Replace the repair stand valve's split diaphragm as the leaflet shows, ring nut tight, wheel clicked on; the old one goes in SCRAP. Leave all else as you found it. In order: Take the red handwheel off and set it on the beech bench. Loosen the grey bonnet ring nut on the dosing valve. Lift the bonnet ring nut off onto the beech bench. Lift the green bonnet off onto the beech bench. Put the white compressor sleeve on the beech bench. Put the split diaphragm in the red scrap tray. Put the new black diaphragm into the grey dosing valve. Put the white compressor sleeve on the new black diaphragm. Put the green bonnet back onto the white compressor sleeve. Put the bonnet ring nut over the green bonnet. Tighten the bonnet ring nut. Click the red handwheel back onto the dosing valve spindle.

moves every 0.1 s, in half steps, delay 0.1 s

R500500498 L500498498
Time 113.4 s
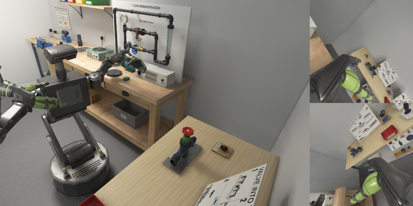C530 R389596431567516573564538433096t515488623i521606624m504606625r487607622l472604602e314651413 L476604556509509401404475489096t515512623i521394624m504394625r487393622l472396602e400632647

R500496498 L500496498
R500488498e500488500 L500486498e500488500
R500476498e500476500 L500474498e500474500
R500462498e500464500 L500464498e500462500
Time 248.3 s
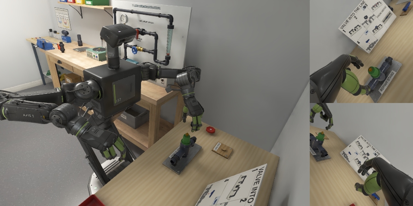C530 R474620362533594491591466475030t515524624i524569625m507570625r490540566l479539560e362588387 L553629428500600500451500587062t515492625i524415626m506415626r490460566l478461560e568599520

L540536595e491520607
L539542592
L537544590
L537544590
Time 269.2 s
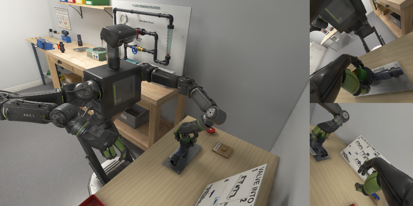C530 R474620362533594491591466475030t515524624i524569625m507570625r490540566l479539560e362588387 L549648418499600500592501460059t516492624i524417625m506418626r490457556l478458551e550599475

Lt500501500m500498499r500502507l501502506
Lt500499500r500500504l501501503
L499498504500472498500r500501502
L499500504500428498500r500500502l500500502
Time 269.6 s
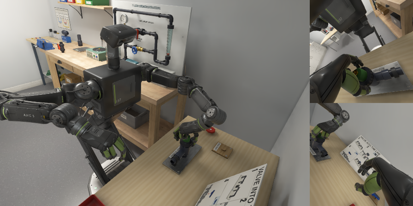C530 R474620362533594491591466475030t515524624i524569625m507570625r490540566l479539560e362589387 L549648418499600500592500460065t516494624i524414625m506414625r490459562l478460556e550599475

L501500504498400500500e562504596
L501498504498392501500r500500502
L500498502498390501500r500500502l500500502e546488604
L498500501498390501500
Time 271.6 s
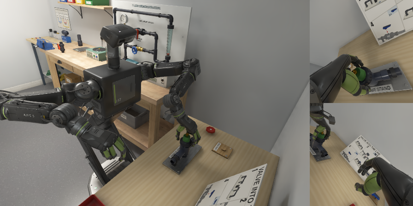C530 R474620362533594491591466475030t515524624i524569625m507570625r490540566l479539560e362588387 L549649418500600499404500529064t516493624i524414625m506414625r490460566l479461560e557580493

L499500506502390500500
L499498504500390500500
L499498504500392500500
L499498504502414500500
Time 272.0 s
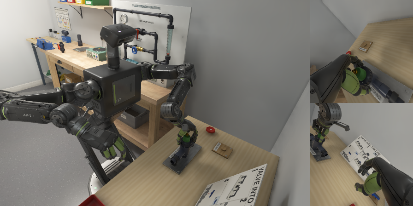C530 R474620362533594491591466475030t515524624i524569625m507570625r490540566l479539560e362588387 L550649418500600499414500450064t516493624i524414625m506414625r490460566l479461560e548583477

L497498503502456500500
L499498504500488500500
hold
hold
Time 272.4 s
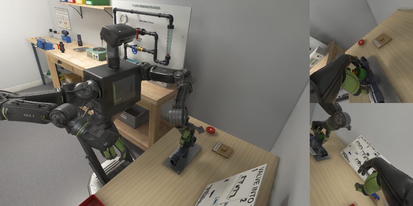C530 R474620362533594491591466475030t515524624i524569625m507570625r490540566l479539560e362588387 L549649418500600501440500420064t516493624i524414625m506414625r490460566l479461560e544588471

hold
hold
L501500502
hold
hold
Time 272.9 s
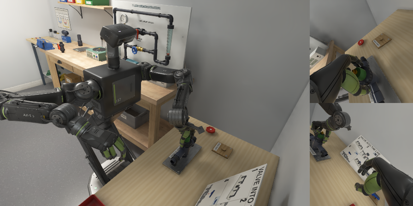C530 R474620362533594491591466475030t515524624i524569625m507570625r490540566l479539560e362588387 L550649418500600500440500420064t516493624i524414625m506414625r490460566l479461560e545588471

hold
Lt499495500i500505500m500505500
L500498502
Li500505500m500505500
Lt500496500i500505500m500505500
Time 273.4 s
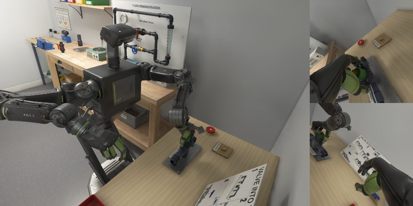C530 R474620362533594491591466475030t515524624i524569625m507570625r490540566l479539560e362588387 L550649418500600500440500420057t515490624i524418625m506418625r490460566l479461560e545588471

Lt500499500i500501500m500501500
Lt501495500i499502500m500502500r500500499l500500499
Lt501490499i499504499m500504499r500500497l500500497
Lt501488499i499505499m500505499l501500497
L500498502500520500500r500500497e499480506
L500498502500562500500t500488499i500507500m500507499r500500497l501499497e510460525
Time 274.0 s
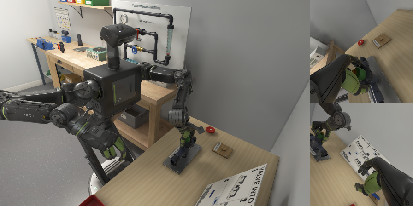C530 R474620362533594491591466475030t515524624i524569625m507570625r490540566l479539560e362588387 L550649418500600500439500421054t515488624i523419625m506418625r490460563l479461557e544588471

L499498504500596500500t500489499
L501500504500606502500r500500497e535464558
L501500502500608502500r500500497l500500498e541480566
L500500502500608500500
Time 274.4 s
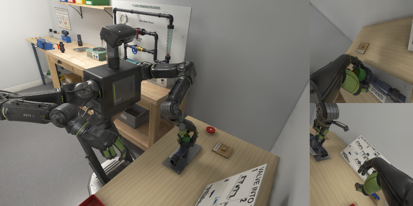C530 R474620362533594491591466475030t515524624i524569625m507570625r490540566l479539560e362588387 L550649418500600500402500479054t515488624i524420625m506419625r490460560l479460554e549580480

L498500501500608500500t500488499r500499497l500500498
L498500501500608502500e542500587
L498500501500606502500
L498500501500604502500r499499499l500499499e531514582
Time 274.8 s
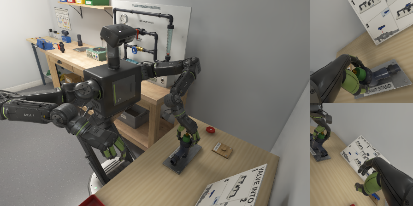C530 R474620362533594491591466475030t515524624i524569625m507570625r490540566l479539560e362588387 L550649418500600501418500557054t515488624i524420625m506419625r490459557l479460552e559579497

L498500501500600502500
L498500501498588501500
L498500501498576501500r500498499l500499499
L500500502500572502500
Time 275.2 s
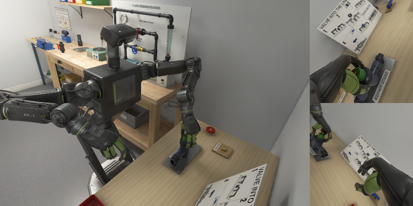C530 R474620362533594491591466475030t515524624i524569625m507570625r490540566l479539560e362588387 L550649418500600500473500596054t514488624i524420625m506420625r490459557l478459551e564583512

L500500502500570500500e508526510
L498500501498568500500e505526497
L498500501500570500500
L500498502500576500500
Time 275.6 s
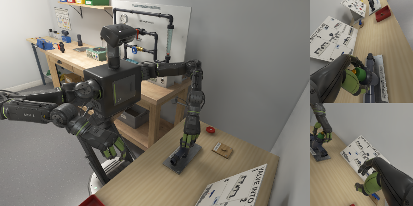C530 R474620362533594491591466475030t515524624i524569625m507570625r490540566l479539560e362588387 L550649418500600500525500597054t515489624i524421625m506420625r490457556l478458551e566588515

L500498502500582500500
L498500501500590500500e490538440
L498498501500600500500
L500498502500608500500
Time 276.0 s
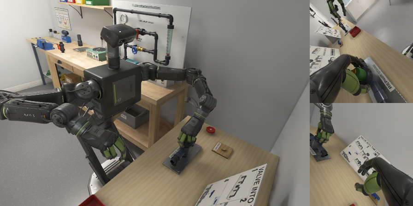C530 R474620363533594491591466475030t515524624i524569625m507570625r490540566l479539560e362588387 L550649418500600500577500564054t516489624i524421626m506420625r490457556l478458551e566598507

L500498502500610500500e456510388
L500498502500610498500
L499496504500610498500
L497496503502586499500t497487499m500505499
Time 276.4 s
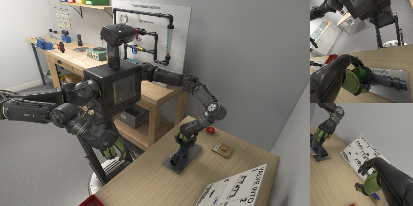C530 R474620362533594491591466475030t515524624i524569625m507570625r490540566l479539560e362588387 L550650418499600499599500488054t517489624i524420626m506420625r490457556l478458551e557601486

L497496503502544499500
hold
hold
hold
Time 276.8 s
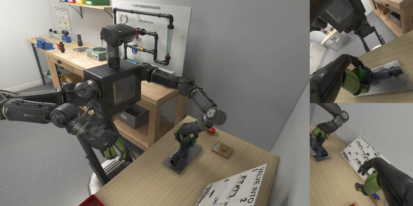C530 R474620362533594491591466475030t515524624i524569625m507570625r490540566l479539560e362588387 L549650419499600499592501460054t516489625i524420626m506420625r490457556l478458551e550601476

Lt498494500i499503500m500502500
Lt501500500i500499500m500501500
Lt500502500i500498500m500498500
L500496502t500504500i500496500m500496500
Lt499504500i500495500m500495500
